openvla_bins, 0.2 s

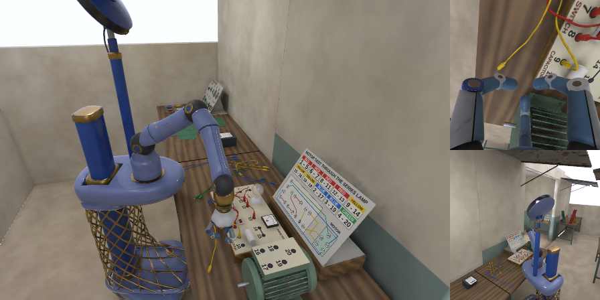R -5 341 999, -1 87 49, 99 -5 10, 29, tips 0 -22 133, 20 12 133, -20 12 133. Base. Camera 909, 1 -88 -48

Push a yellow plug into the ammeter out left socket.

108 162 123 129 139 134 52 128 128 128 128 128 128 128 128 128 128 128 128
